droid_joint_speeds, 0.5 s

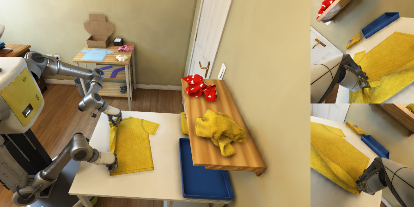R joints 5 13 -19 129 2 -94 21, 514 -214 837, 0 -1 -100, 100 7 0, 0, tips 17 42 135, 26 53 135, 3 52 135, -11 50 131. L joints 48 38 -75 129 18 -99 95, 522 67 868, 0 0 -100, -100 -6 0, 0, tips 17 -43 134, 26 -53 135, 7 -52 135, -11 -51 131. Torso joints 732. Base. Camera 684 -688 1697, 9 75 -65, 100 -9 4

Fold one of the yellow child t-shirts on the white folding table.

[0.01, 0.00, 0.00, -0.08, 0.00, 0.07, 0.00, 1.00, 0.000, 0.000, 0.000, 0.000, 0.000, 0.000, 0.000, 0.000, 0.000, 0.000, 0.000, 0.000, 0.00, -0.01, 0.00, -0.21, -0.01, 0.19, -0.06, 1.00, 0.000, 0.000, 0.000, 0.000, 0.000, 0.000, 0.000, 0.000, 0.000, 0.000, 0.000, 0.000, -0.001, 0.000, 0.000, 0.000]
